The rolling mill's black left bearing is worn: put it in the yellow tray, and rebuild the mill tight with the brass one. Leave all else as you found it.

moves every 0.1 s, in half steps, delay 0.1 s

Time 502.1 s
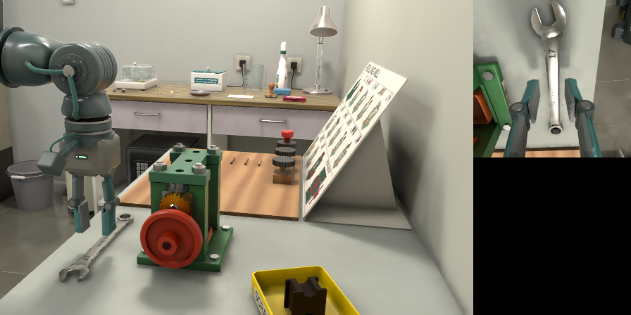C516 R442571403500600500401500517030e418511406

hold
R502508502
R503518504500502500500
R501528504
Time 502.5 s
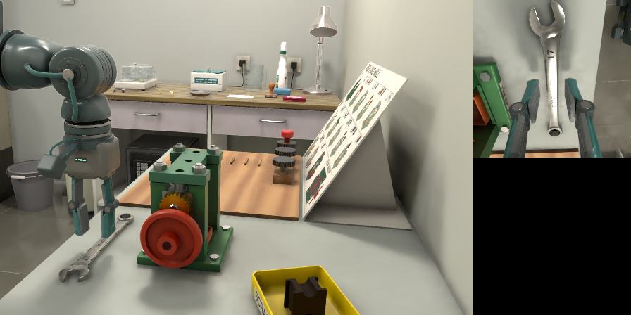C516 R442572403500600500401500517030e417512406

R500534502
R500532502
R500526500
R500516500
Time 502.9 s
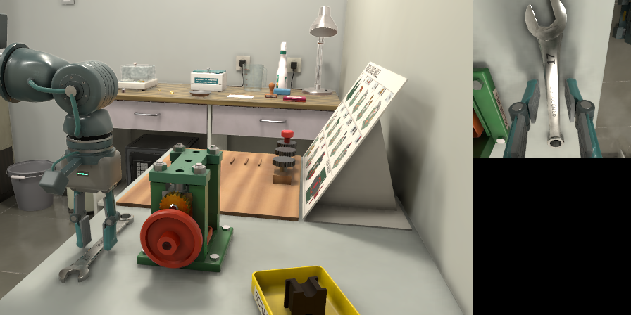C516 R442577404500600500402500517030e418516407

hold
hold
R500500500500500500470
hold
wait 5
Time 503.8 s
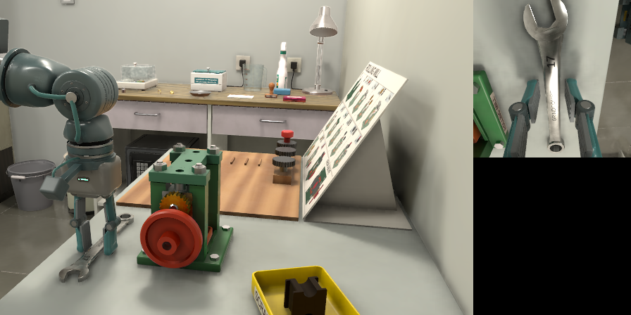C516 R442579404500600500402500517030e418518407

hold
hold
hold
hold
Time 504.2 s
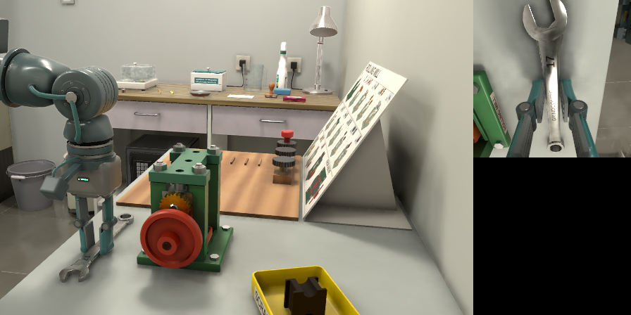C516 R442579404500600500402500517018e418518407

hold
R500484500
R502464500500498500500
R506434497500488500500
R511408492500476500500
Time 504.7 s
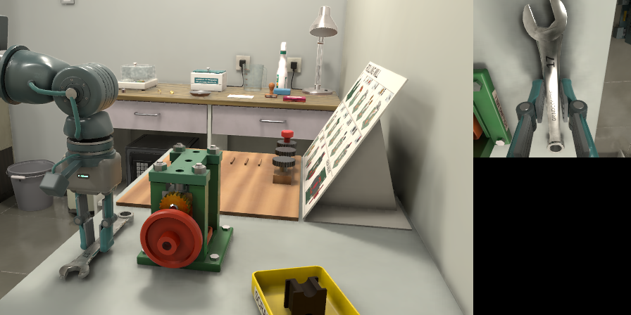C516 R443577404500600500401500517018e418516407

R520388486500458500500
R527376481500444500500
R532372475500430500500
R535374473500422502500
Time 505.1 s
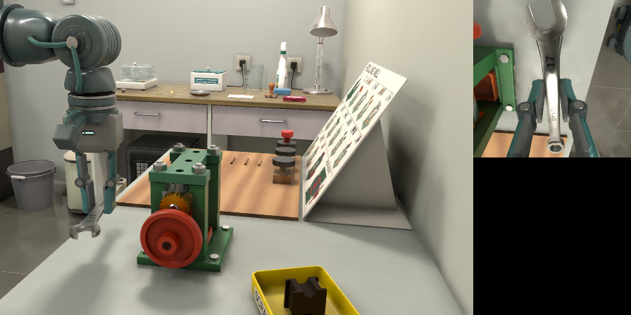C516 R445559402500600500400500496018e420501405

R539392470500416502500
R543414471500414500500
R543444469500410500500
R543466469500410500500
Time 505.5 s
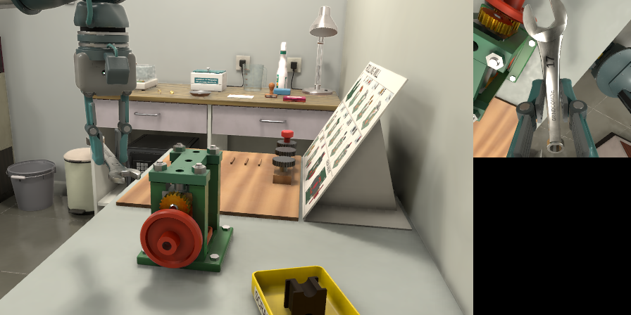C516 R452539397500600500414500450018e427485401

R543482467498408500500
R543488469500410500500
R543494469500410500500
R541496470500410500500
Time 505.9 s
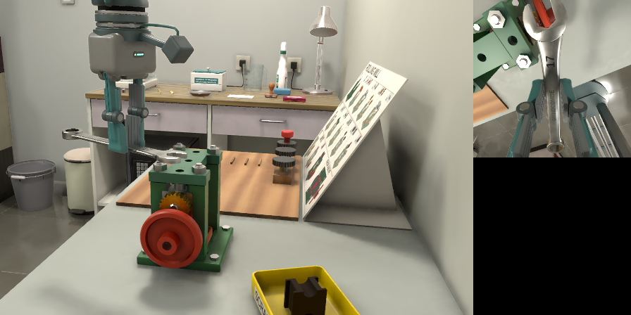C516 R459535391500600500452500412018e435481396

R543498469500408498500
R543498469500408498500
R543498469500408500500
R541498470500410500500
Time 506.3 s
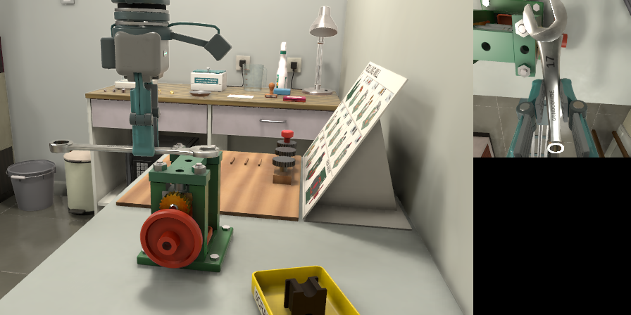C516 R467534386500600500505500400018e442480391

R541498470500410500500
R541498468500410500500
R543498467500408500500
R543498467498408500500
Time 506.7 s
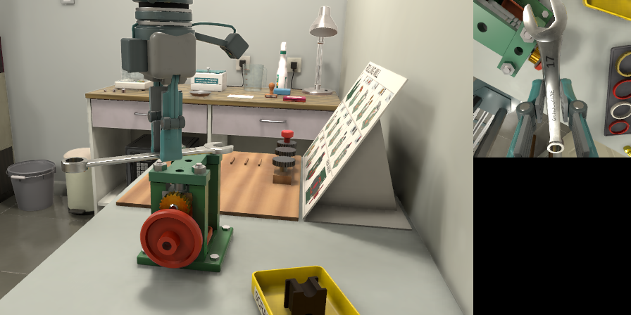C516 R474534381500600500556500417018e450480386

R543498469500408500500
R543498469500410500500
R543498469500410500500
R541504470500410498500
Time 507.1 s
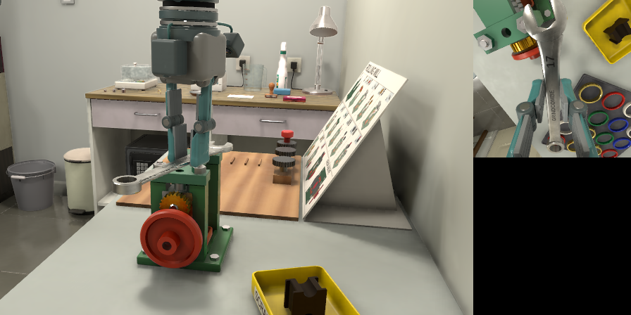C516 R481534375500600500591500459018e458479381

R537518472500418498500
R532534477500432500500
R522544486500456500500
R509542492500478500500
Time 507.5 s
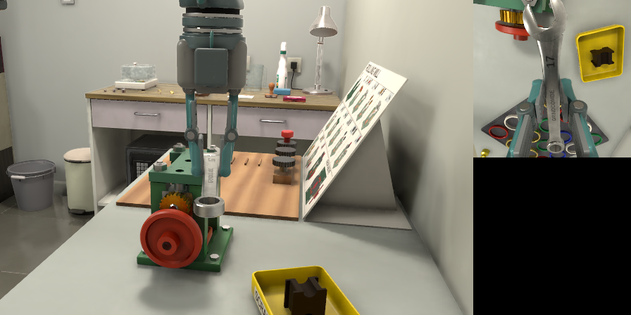C516 R488536370500600500600500507018e464482376

R502528498
hold
hold
hold
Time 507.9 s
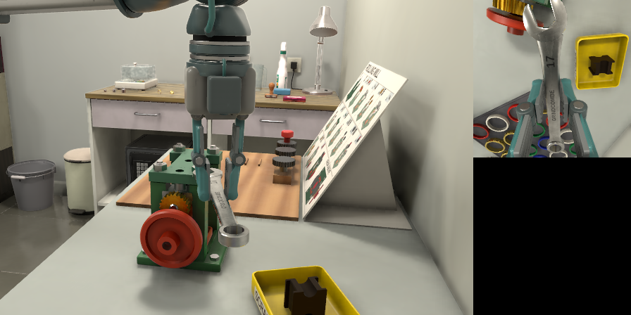C516 R489542369500600500599500517018e465487376

hold
R498500500
R496500503
R493500507
R494498509
R494498511
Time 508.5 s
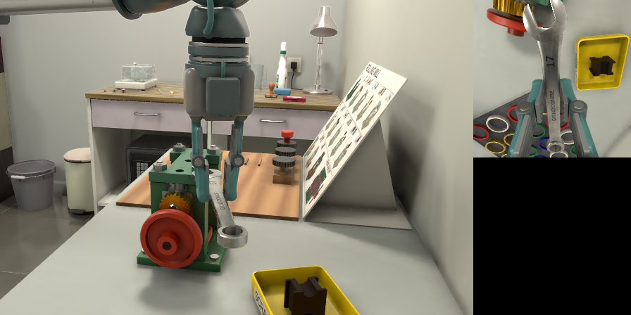C516 R489542370500600500599500517018e465487376

R494498511
R494500513
R492500514
R492500514
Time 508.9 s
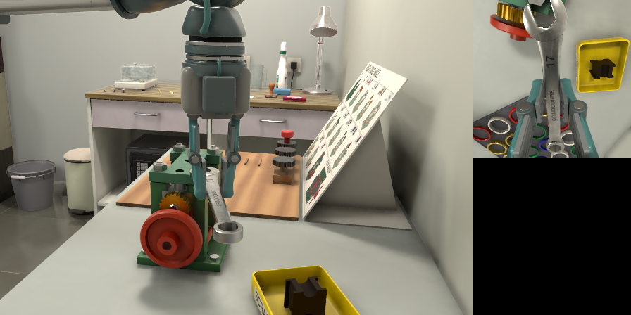C516 R488542372500600500599500517018e464487378

R494498511
R494498511
R494498513
R494500511
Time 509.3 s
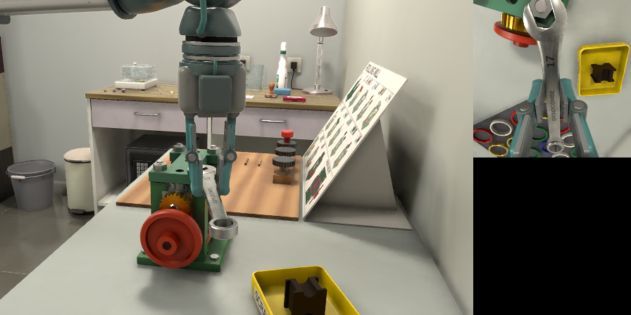C516 R487542374500600500599500517018e463487380

hold
hold
hold
R494498499500510500500
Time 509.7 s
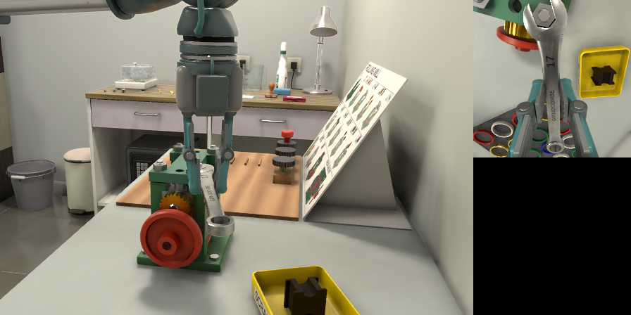C516 R486542375500600500599500517018e462487381

R487498496500520500500
R477498496500532500500
R471498497500540500500
R467498500500546500500
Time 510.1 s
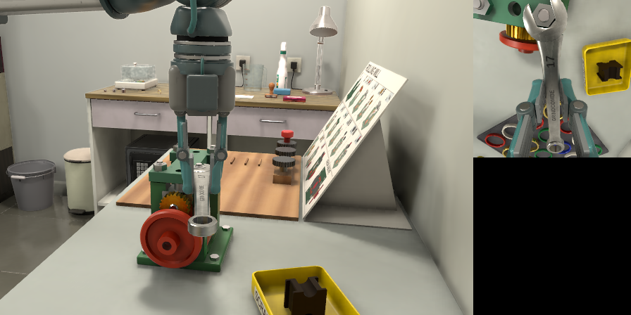C516 R484542375500600500600500504018e460487381

R465498501500548500500
R466500504500548500500
R465500507500548500500
R465500509500548502500
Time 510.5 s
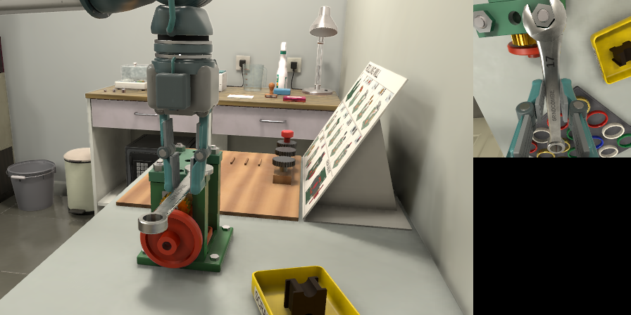C516 R479542375501600500597499477018e455487381

R463500511500550502500
R464500515500550502500
R465500517500550502500
R465500521500550502500
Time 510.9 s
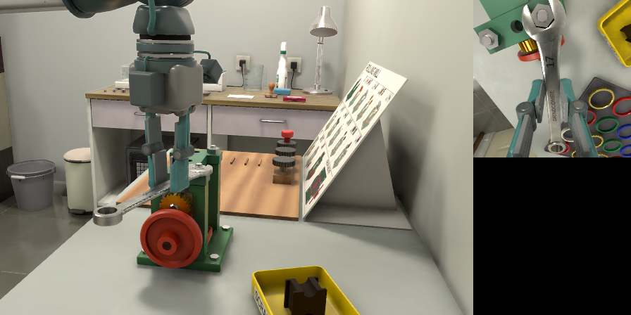C516 R474542377501600499587499452018e450487383

R466500523500550502500
R470498522500544502500
R474498521502538502500
R481498516503526504500
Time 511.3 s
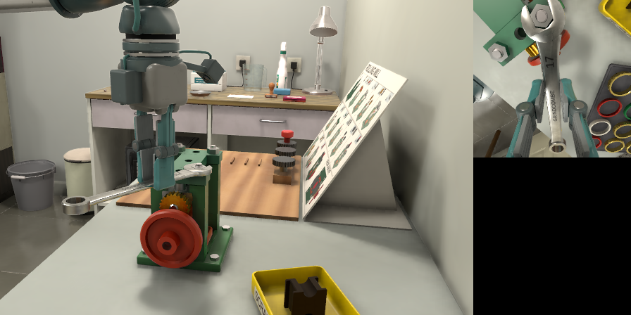C516 R470542379501600499572498431018e445487385

hold
hold
R489498508
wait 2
R495498505502500502500
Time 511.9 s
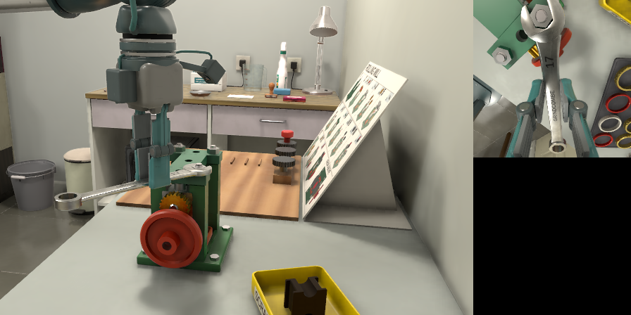C516 R469542380501600499568499426018e444487386

R498498500502494502500
R500498498502492502500
R502494498502490502500
R502484498
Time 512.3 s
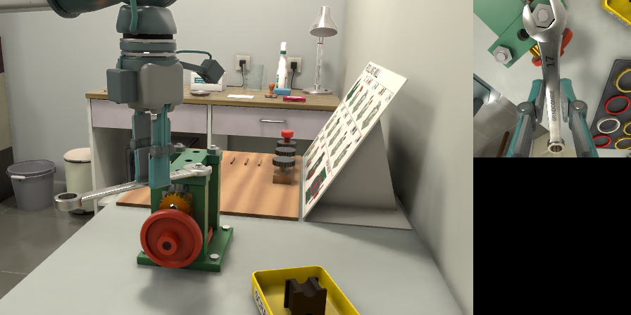C516 R469542380500600500570499428018e444487386

R500470498
R490452500500500500500
R471440499500506500500
R435456498500516500500
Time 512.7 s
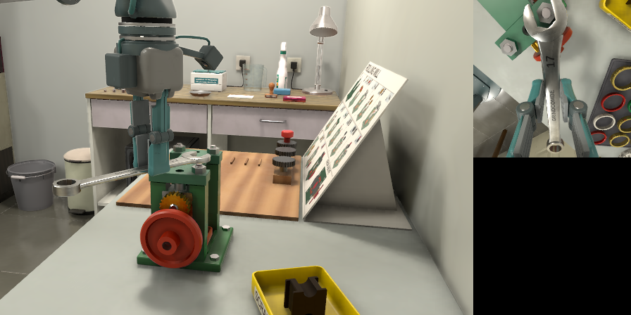C516 R468537380500600500571500430018e444483385

R404482496500524500500
R400520497500526500500
R418544496500522500500
R453552497
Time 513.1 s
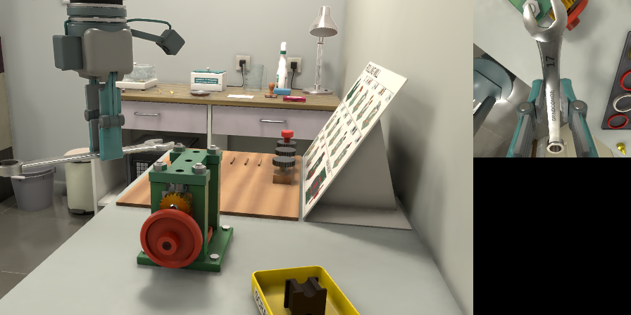C516 R453535379501600500562500421018e431480385

R479546498
R496528501
R500514500
hold
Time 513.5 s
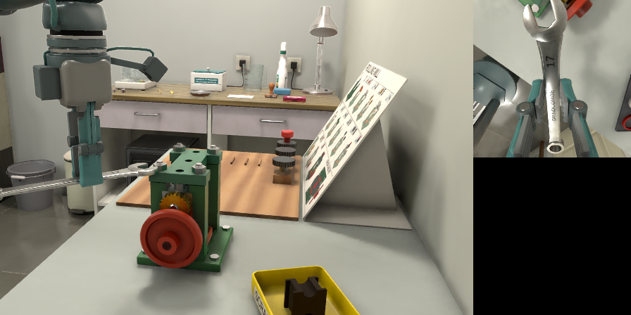C516 R449542379500600500559500419018e425487385

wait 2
R500500502
R503500504
R505500505
R508498509
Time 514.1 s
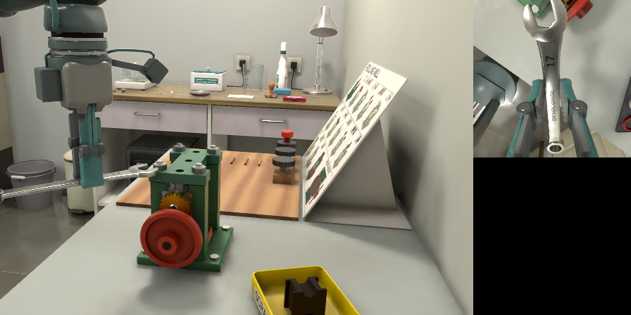C516 R449542379500600500559500419018e425487386

R508498511
R508498511
R508500511
R510500510500500500500
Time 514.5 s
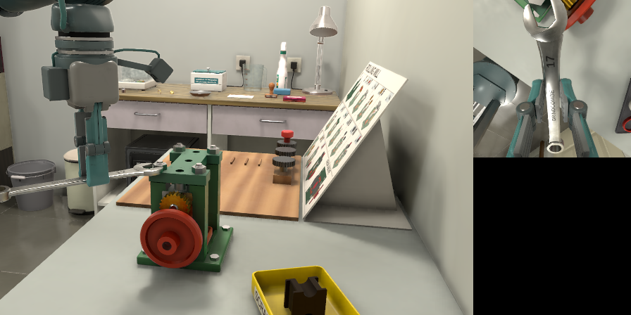C516 R451542381500600500559500419018e426487387

R508500511
R508498511
R508498511
R508498511
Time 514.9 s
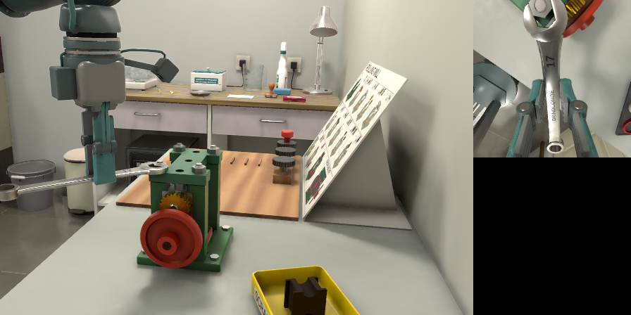C516 R452542383500600500559500419018e428487388

R508500509
hold
hold
hold
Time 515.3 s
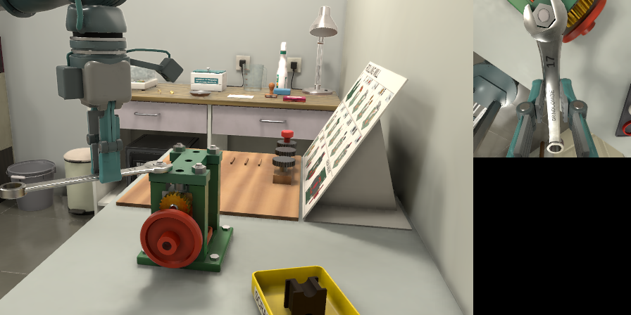C516 R453542384500600500559500419018e429487390

R497498505500510500500
R492498512500520500500
R487498519500532500500
R487500525500540500500
R485500529500546500500
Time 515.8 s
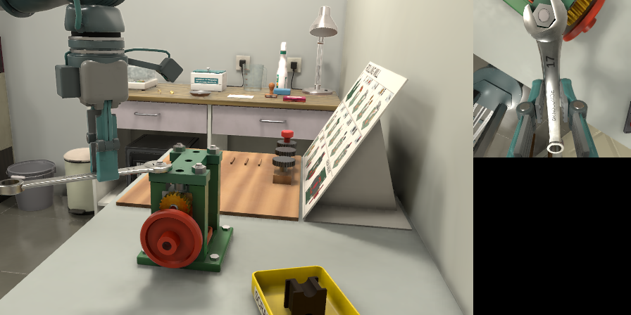C516 R452542385500600500551500414018e428487391

R486500531500548500500
R488500533500548500500
R490498534502548500500
R493498536502548500500
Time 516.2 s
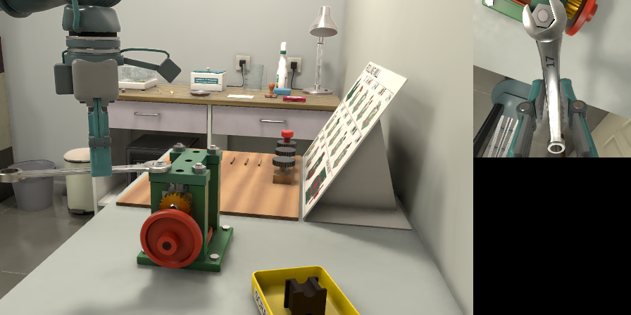C516 R450542390500600499526499404018e425487395

R495498538502548500500
R497498539502550500500
R499498539502550500500
R502498540502550500500
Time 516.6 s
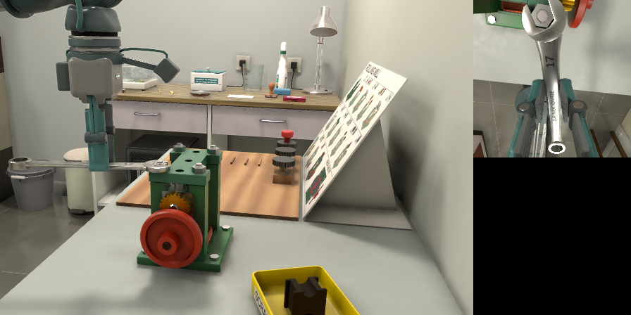C516 R449542395500600499499499400018e424487400

R506498540502548500500
R507498537504544499500
R506498533504536499500
R507500525504524499500
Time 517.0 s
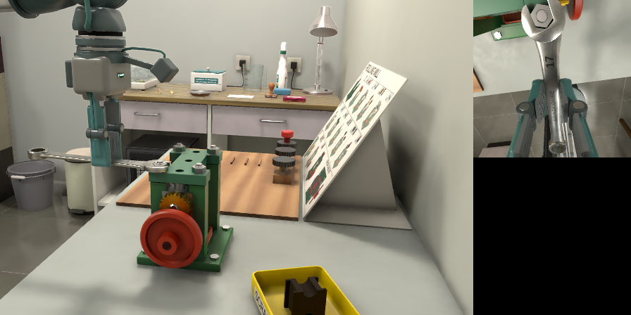C516 R449542400500600498473498404018e425487405

R505500517504514499500
hold
hold
hold
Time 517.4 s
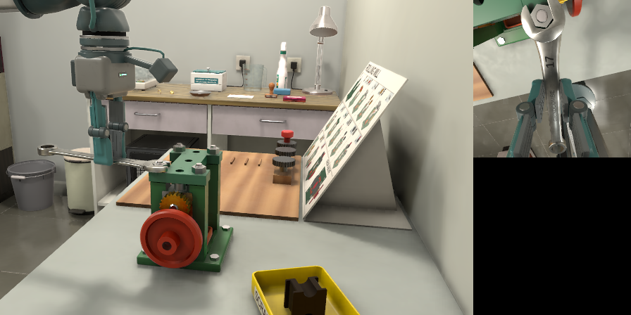C516 R450542402500600498464498407018e425487406

R502498508504500499500
R501498504504494499500
R500498500504492499500
R499498496504490499500
R499492496502490500500
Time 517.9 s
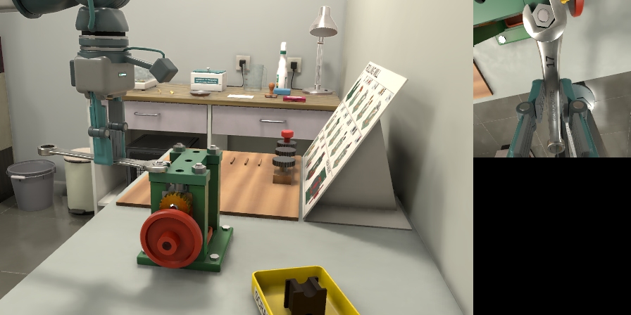C516 R450542402500600499467499406018e425487405

R500482498
R500464500
R498448509
R493450536500496500500
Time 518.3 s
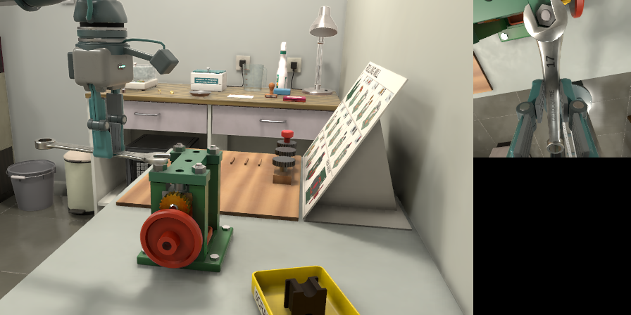C516 R450538401500600500470500404018e425485405

R489460567500494500500
R486484598500492502500
R484504609500492502500
R487528592
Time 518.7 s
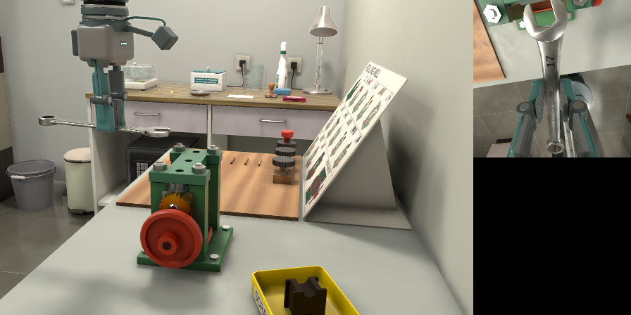C516 R448533413500600500474500404018e423479413

R490546565502496500500
R495550536
R497544515
R499526504500498500500
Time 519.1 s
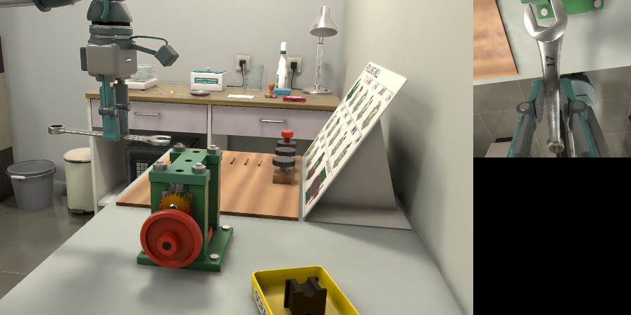C516 R446540424500600500476500403018e422485423

hold
hold
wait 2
R504498501500502500500
R509498502500504500500
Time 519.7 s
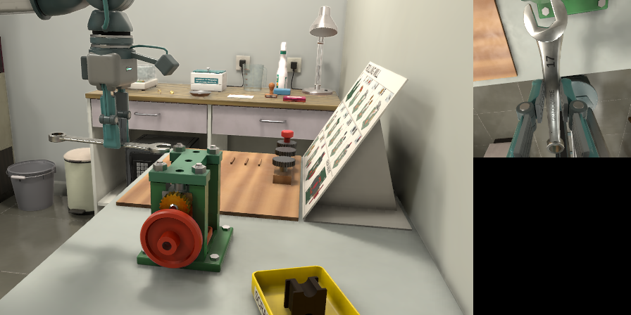C516 R446542424500600500477500403018e421487424

R513498502
R513500502
R513500502
R515500501
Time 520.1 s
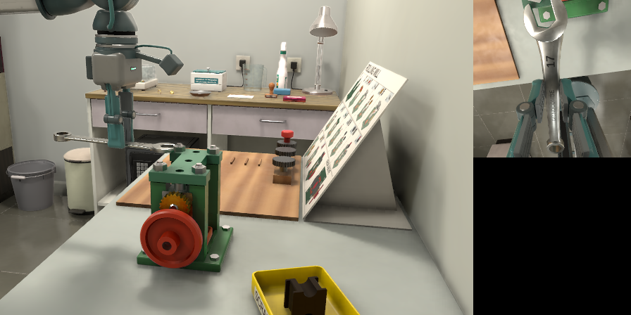C516 R448542425500600500475500403018e423487424

R514498499
R514498499
R512498500
R514500499
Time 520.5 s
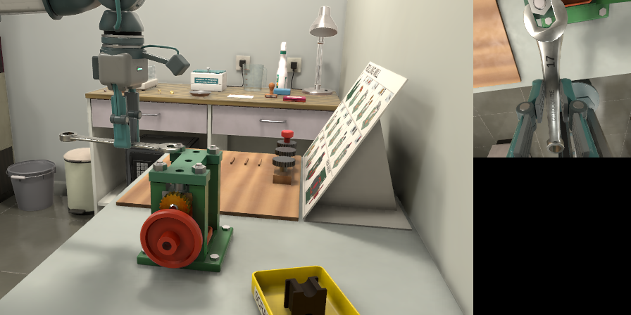C516 R451542425500600500475500403018e426487424

R514500499
R512500500
R508498500
hold
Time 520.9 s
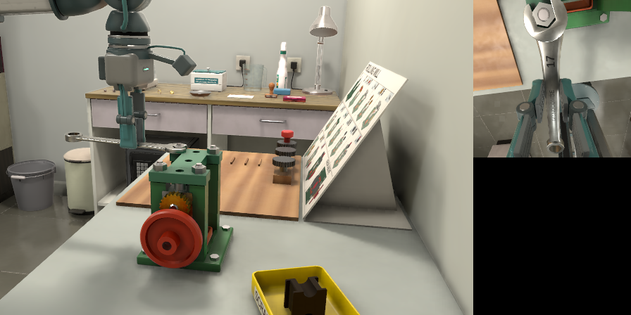C516 R453542425500600500475500403018e428487424

hold
R503500506500510498500
R505500513500520498500
R508498521500532498500
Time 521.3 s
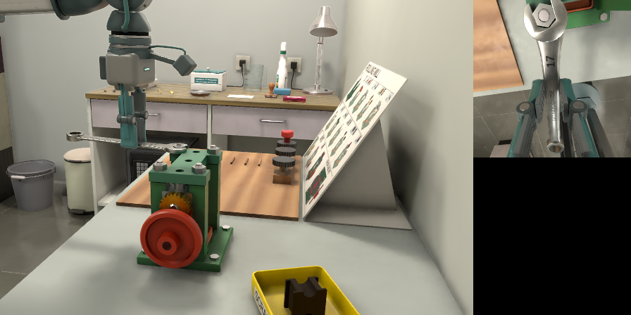C516 R453542425500600500472500404018e428487424

R511498526500540500500
R514498530502546500500
R518498529502548500500
R520498529502548500500
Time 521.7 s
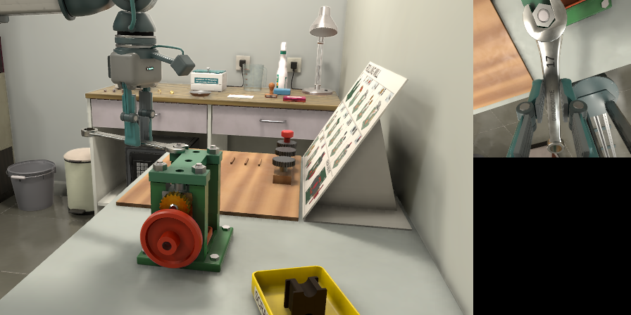C516 R455542430500600499451499413018e430487428

R522498528500548500500
R524498528500550500500
R528498527500550498500
R530498527502550498500
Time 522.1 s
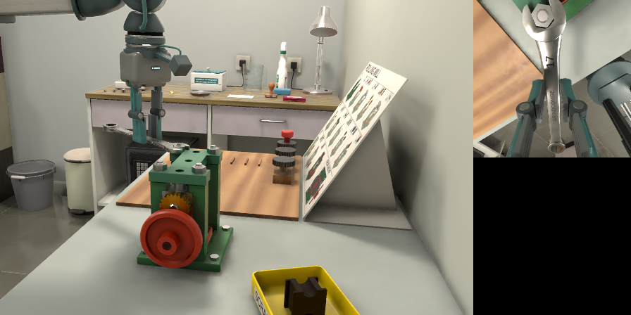C516 R457542434499600499429499429018e433487432

R531498525502550498500
R535498524502550498500
R537498521502550498500
R534498518502544498500
